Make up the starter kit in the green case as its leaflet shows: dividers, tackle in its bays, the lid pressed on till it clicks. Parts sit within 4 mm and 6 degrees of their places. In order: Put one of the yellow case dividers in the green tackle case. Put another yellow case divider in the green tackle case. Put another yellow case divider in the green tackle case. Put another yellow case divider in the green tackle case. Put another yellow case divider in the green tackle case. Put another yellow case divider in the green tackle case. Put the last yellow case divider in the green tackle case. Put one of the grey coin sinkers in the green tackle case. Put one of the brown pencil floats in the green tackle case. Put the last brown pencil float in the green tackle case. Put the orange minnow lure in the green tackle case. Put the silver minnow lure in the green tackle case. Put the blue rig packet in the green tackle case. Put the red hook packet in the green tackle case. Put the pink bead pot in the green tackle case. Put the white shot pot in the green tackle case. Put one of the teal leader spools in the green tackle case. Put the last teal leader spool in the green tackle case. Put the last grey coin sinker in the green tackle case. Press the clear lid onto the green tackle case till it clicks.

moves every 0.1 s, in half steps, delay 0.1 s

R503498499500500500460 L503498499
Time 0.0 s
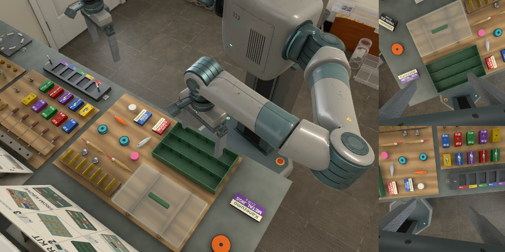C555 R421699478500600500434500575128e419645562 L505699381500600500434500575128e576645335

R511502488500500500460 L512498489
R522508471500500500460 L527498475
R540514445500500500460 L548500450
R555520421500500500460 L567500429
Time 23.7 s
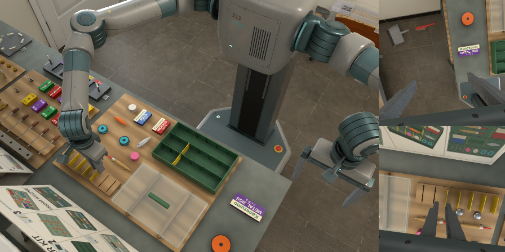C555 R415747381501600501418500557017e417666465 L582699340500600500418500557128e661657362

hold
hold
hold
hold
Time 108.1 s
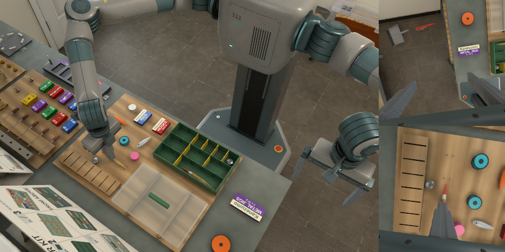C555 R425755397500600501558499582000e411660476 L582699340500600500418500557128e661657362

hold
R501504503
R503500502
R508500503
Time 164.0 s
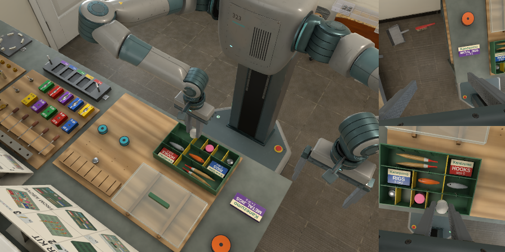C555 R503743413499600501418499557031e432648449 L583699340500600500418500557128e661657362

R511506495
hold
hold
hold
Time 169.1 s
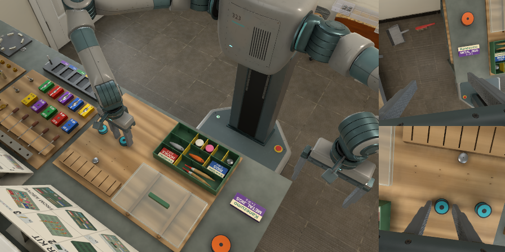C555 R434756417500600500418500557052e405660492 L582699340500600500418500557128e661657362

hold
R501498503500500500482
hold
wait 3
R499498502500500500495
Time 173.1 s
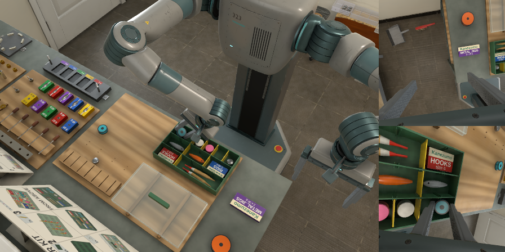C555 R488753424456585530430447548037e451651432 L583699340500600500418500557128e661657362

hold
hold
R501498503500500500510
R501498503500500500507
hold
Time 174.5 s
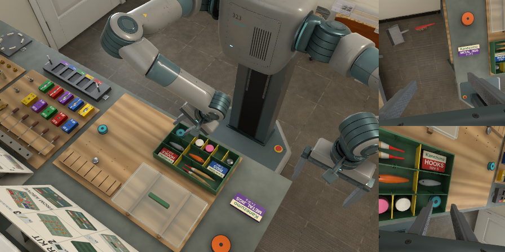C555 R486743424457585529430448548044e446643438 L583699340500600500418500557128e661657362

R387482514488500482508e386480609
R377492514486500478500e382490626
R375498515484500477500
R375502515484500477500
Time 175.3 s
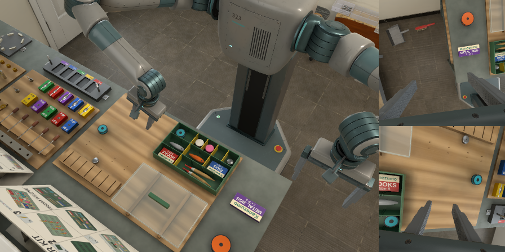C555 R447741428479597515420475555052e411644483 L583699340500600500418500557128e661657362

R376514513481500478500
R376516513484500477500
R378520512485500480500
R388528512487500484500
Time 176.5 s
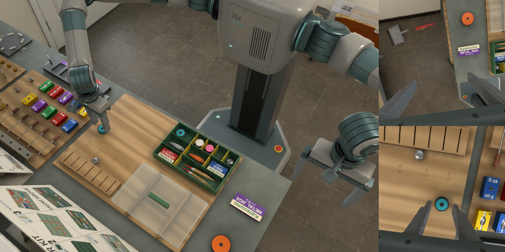C555 R411752431500600500417500557052e402657511 L582699341500600500418500557128e661657362

R499508502
R500518500
R500522500
R500520500
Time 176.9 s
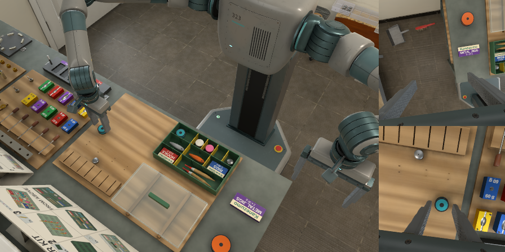C555 R411754431500600500418500557052e402658510 L582699341500600500418500557128e661657362

R499512502
hold
hold
hold
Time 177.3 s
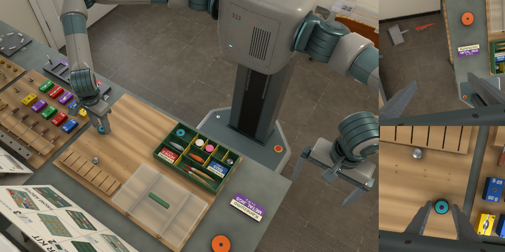C555 R411756431500600500418500557052e402659510 L582699341500600500418500557128e661657362

R502498501500500500482
hold
hold
R501498503500500500495
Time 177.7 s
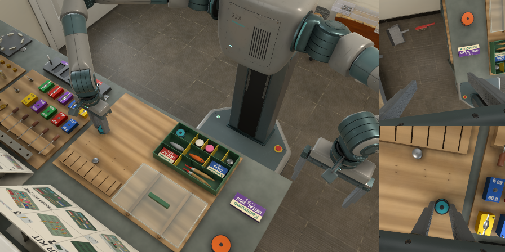C555 R411756431500600500418500557037e402659510 L582699341500600500418500557128e661657362

R501496503
R501484503
R502470501
R502450501
R506436502
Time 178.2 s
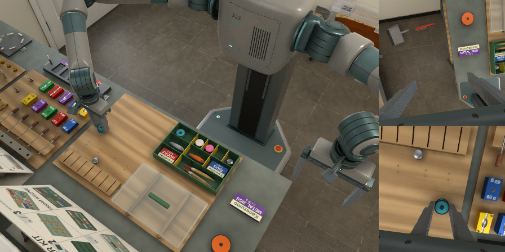C555 R411751431500600500417500557037e402657511 L582699341500600500418500557128e661657362

R536436497
R570444492e506470480
R605458486e510468461
R627470484e512470446
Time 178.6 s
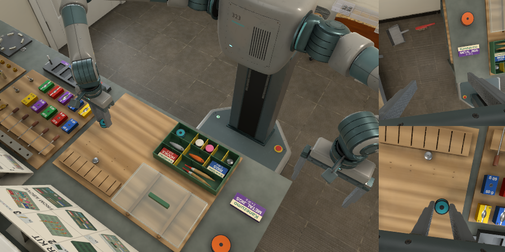C555 R423742429499600500418499557037e403652509 L582699341500600500418500557128e661657362

R636480483e515476435
R641486484e517478427
R642490482e521482418
R644494483e527482410
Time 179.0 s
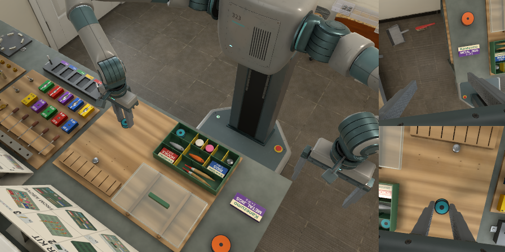C555 R446740426499600500418499557037e405648498 L582699341500600500418500557128e661657362

R644496483
R644498483
R644502483
R644504483e551494388
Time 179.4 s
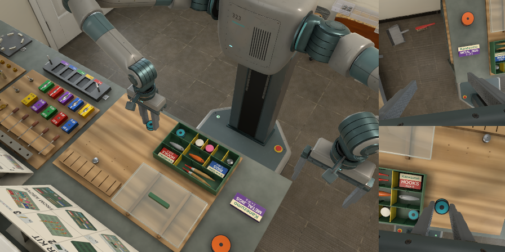C555 R466740422499600500418499557037e412645481 L583699340500600500418500557128e661657362

R644510483e562498383
R638514484e567502386
R616522489e560512403
R588524491
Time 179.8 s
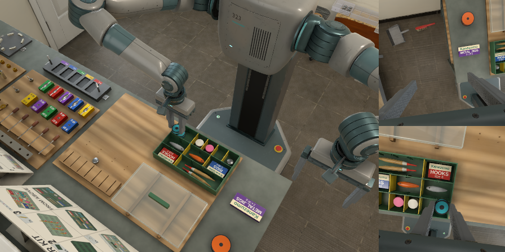C555 R489743419499600500418499557037e422645462 L583699340500600500418500557128e661657362

R550520497
hold
hold
R502500501498500499500
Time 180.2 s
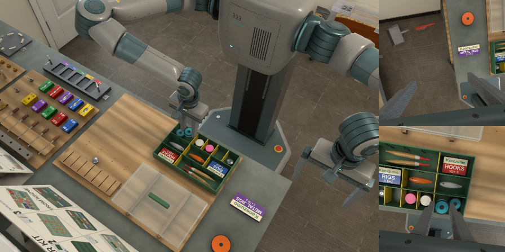C555 R495745419500600500418500557037e426647456 L582699340500600500418500557128e661657362

R502498501
hold
R501504503
R501516503
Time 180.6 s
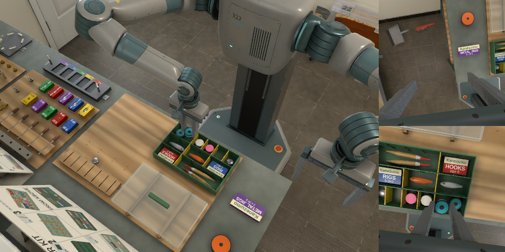C555 R496745418500600500418500557037e426647456 L583699340500600500418500557128e661657362

R501524503
R501524503
R499516502
hold
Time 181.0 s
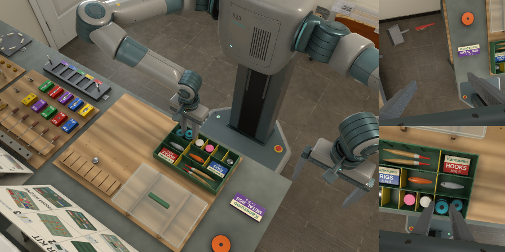C555 R496749418500600500418500557037e426650455 L583699340500600500418500557128e661657362

hold
R499500504
hold
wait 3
R499498502500500500510
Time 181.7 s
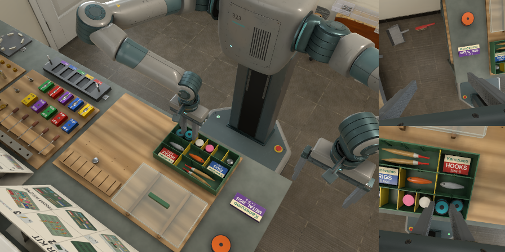C555 R496750419500600500418500557037e426651455 L583699340500600500418500557128e661657362

R499498502500500500507
hold
hold
R501494503
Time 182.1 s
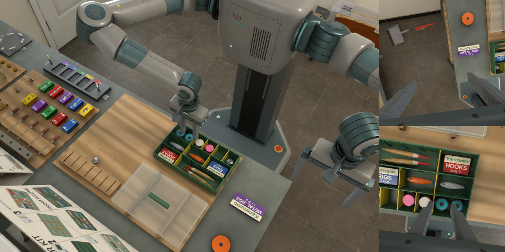C555 R496750419500600500418500557044e426651455 L583699340500600500418500557128e661657362

R501486503
R490478501
R472472495
R443472488
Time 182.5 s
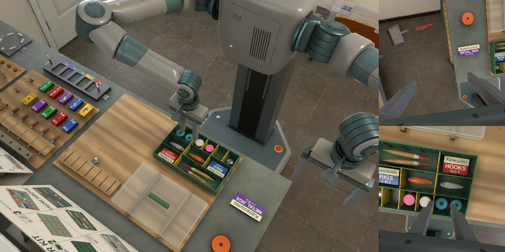C555 R493746418500600500417500557044e425649457 L583699340500600500418500557128e661657362

R412474480e462486556
R388478473500500500492e459490564
R377484471e457496568
R374490469e460506563
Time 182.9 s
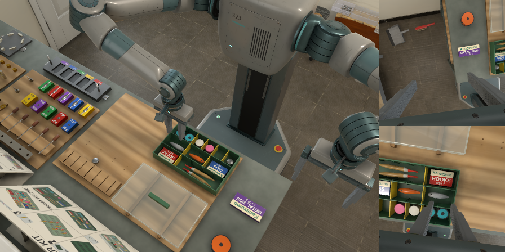C555 R475743413500600500418500557036e418647467 L582699340500600500418500557128e661657362

R373492470e464512558
R371496469e471510550
R371498469
R371500469
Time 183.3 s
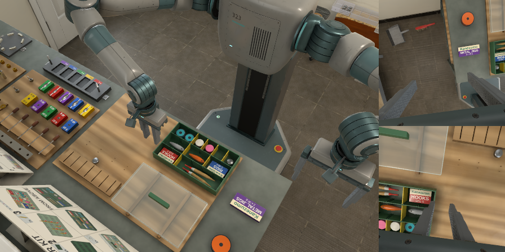C555 R457743408500600500418500557036e413648476 L583699340500600500418500557128e661657362

R371500469
R371502469
R371506469
R371508469
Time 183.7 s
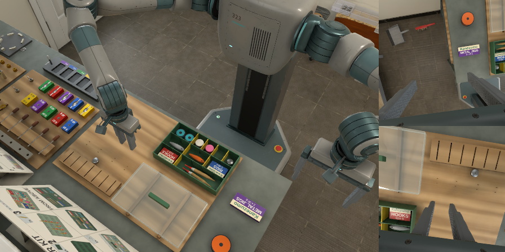C555 R436743403501600500417500556036e410652481 L582699340500600500418500557128e661657362

R373512470e498524496
R382518471e502526487
R395526473e505526482
R421534481e506532477
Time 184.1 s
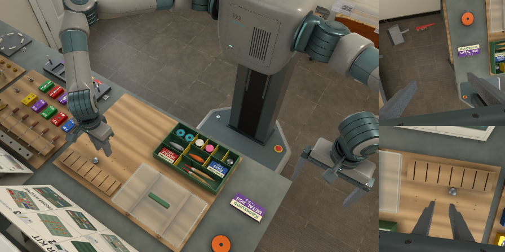C555 R416746398501600500417500557036e410656480 L582699340500600500418500557128e661657362

R455538489
R481532497
R494520501
hold
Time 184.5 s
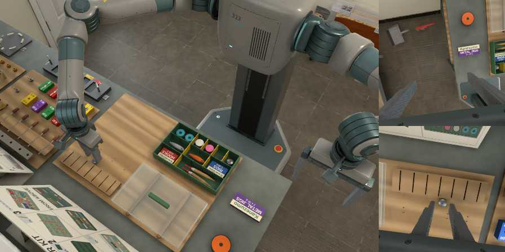C555 R410752396500600500418500557036e410660478 L582699340500600500418500557128e661657362

hold
hold
hold
R499512502
R497524501
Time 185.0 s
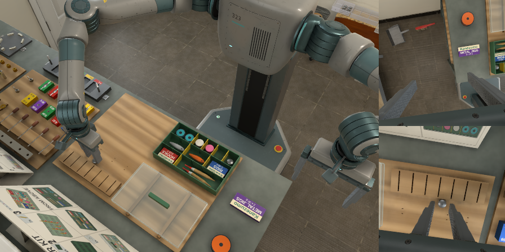C555 R410753396500600500418500557036e410660478 L582699340500600500418500557128e661657362

R497528501
R499524502
R501516503
R501514503
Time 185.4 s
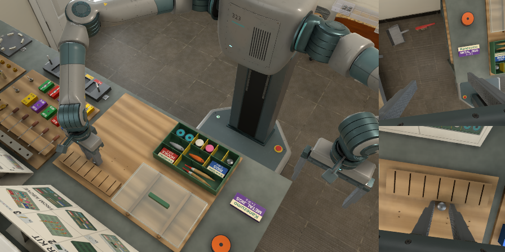C555 R409757396500600500418500557036e410663477 L582699340500600500418500557128e661657362

hold
hold
hold
hold
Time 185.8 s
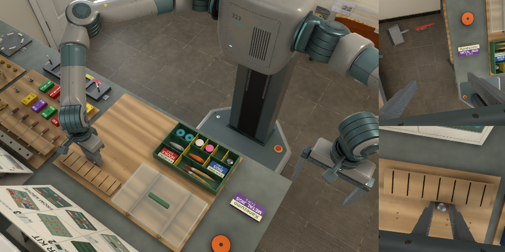C555 R409758396500600500418500557036e410664477 L582699340500600500418500557128e661657362

R502498501500500500484
hold
hold
hold
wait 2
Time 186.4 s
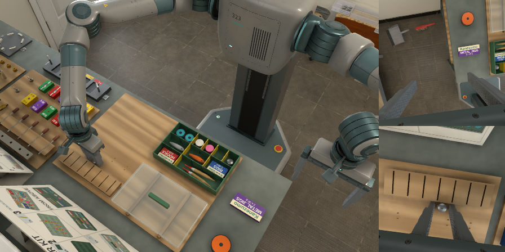C555 R410758396500600500418500557023e410664477 L582699340500600500418500557128e661657362

R501496503
R501484503
R501468503500500500495
R501448503
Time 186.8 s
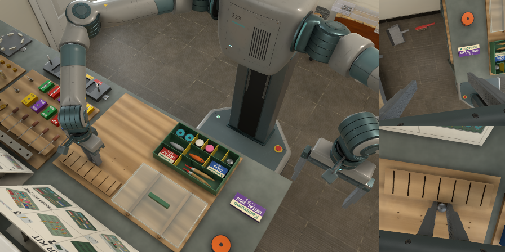C555 R410756396500600500418500557023e410663477 L582699340500600500418500557128e661657362

R505436503500502500500
R535436505500508500500
R574446504500516500500e507460497
R611460507500528500500e511460488
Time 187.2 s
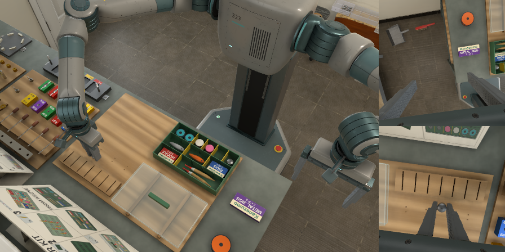C555 R414747396500600500420500560023e410657479 L582699341500600500418500557128e661657362

R633472507500540500500e516466477
R644480508501550498500e519470472
R649486508499558497500e525474459
R649490508499564497500e530476452
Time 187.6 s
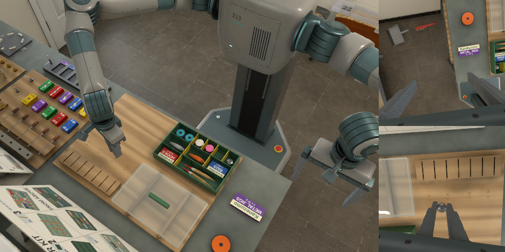C555 R437743397499600500438500578023e413651475 L583699340500600500418500557128e661657362

R650492509499566497500e535472448
R649494508501566498500
R649494508501566498500
R649496508501568498500
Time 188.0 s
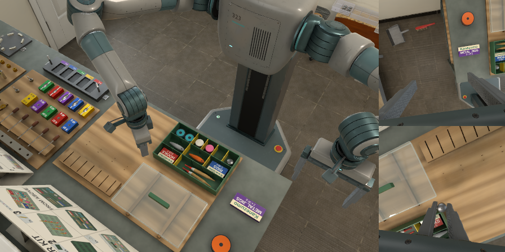C555 R462742397499600500471500596023e420646465 L583699340500600500418500557128e661657362

R648498510498568499500
R649500511498568499500
R649502511498566499500e575482420
R649502508501566498500e586484415
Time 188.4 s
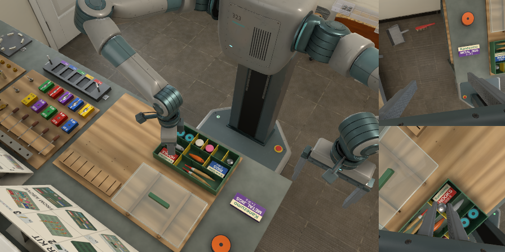C555 R486742398499600500509500600023e430642453 L583699340500600500418500557128e661657362

R649506508501566498500
R649508508498562499500
R643514509498556499500
R620518508498544499500
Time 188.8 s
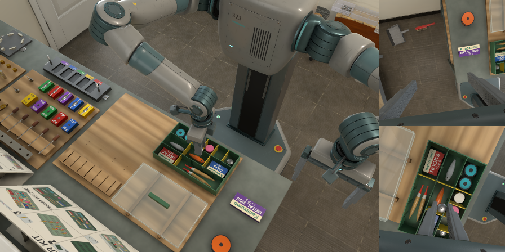C555 R514744399499600500547500588023e446640439 L583699340500600500418500557128e661657362

R591522508499532497500
R554516505499520497500
R527510503
R508502503500504500500
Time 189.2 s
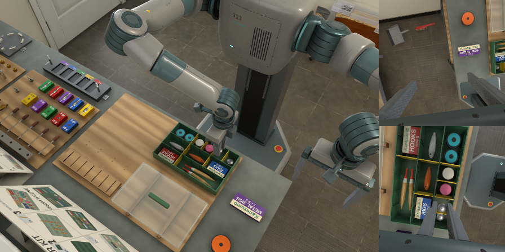C555 R523747400500600500557500583023e454642433 L583699340500600500418500557128e661657362

hold
R501498503
hold
R501508503
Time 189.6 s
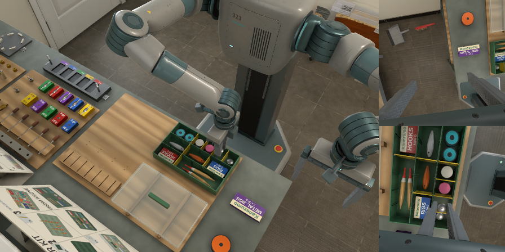C555 R523747400500600501557500582023e455642433 L583699340500600500418500557128e661657362

R499524502e504514493
R498540503
R498548503
R499544504
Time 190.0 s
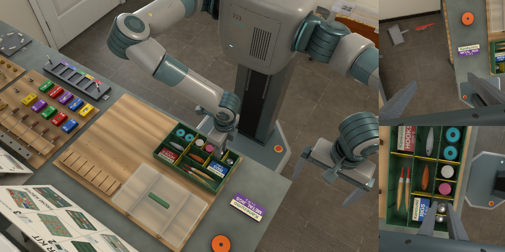C555 R523754400500600501557500582023e455645431 L583699340500600500418500557128e661657362

R501532503
R501520503
hold
hold
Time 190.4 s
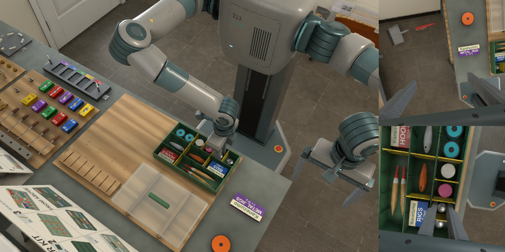C555 R523757400500600501557500582023e456648430 L583699340500600500418500557128e661657362

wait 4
R498498503
hold
hold
R499498504
hold
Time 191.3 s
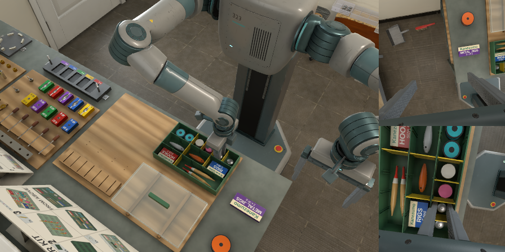C555 R523757400500600501557500582023e456648430 L583699340500600500418500557128e661657362

hold
hold
R499498502498500499510
R499498502498500499503
R501492503
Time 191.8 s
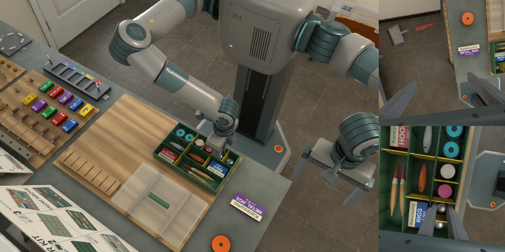C555 R523757400500600500557500582031e455648431 L583699340500600500418500557128e661657362

R501478503500500500497
R501460503
R499442502
R485436490
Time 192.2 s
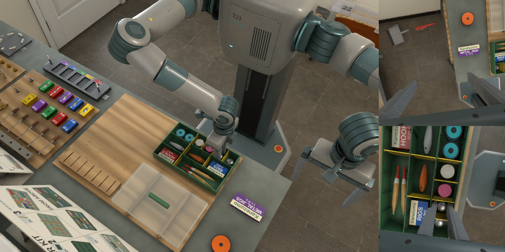C555 R523752400500600500557500582024e455645432 L583699340500600500418500557128e661657362

R463440473
R437450450e469480525
R416462432500500500503
R405474419500500500508
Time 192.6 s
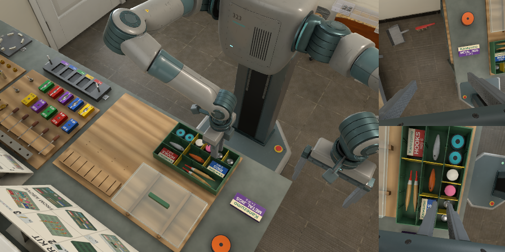C555 R515744393500600500556500583027e450641436 L582699340500600500418500557128e661657362

R400482416
R398488415
R395492415
R395496415
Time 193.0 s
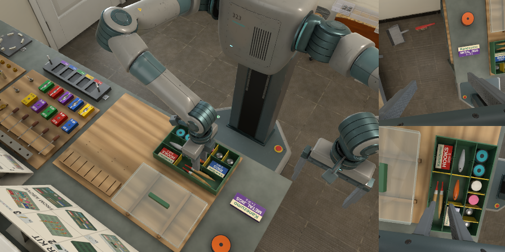C555 R500742380500600501557499582032e445645438 L583699340500600500418500557128e661657362

R395500415
R395504415e506536487
R396510414
R407516423
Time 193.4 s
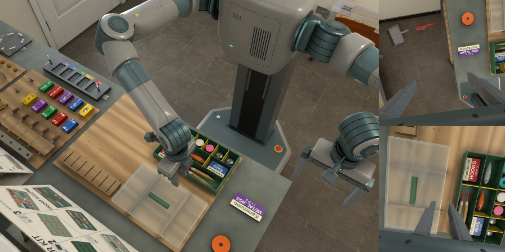C555 R483742366500600501557499582032e445651437 L583699340500600500418500557128e661657362

R426522441
R451524462
hold
hold
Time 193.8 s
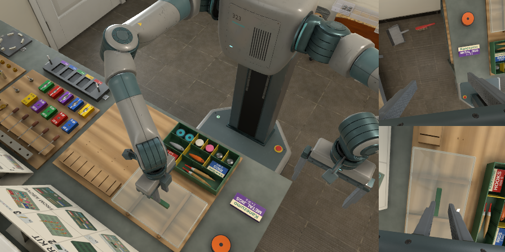C555 R471746356500600501557499582032e447657435 L582699340500600500418500557128e661657362

hold
R499498502
hold
R499500502
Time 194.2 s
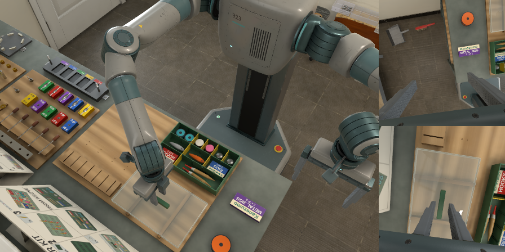C555 R470746355500600500557500583032e447657434 L583699340500600500418500557128e661657362

R499508502
R500516500
R500522500
R499524502
R501522503
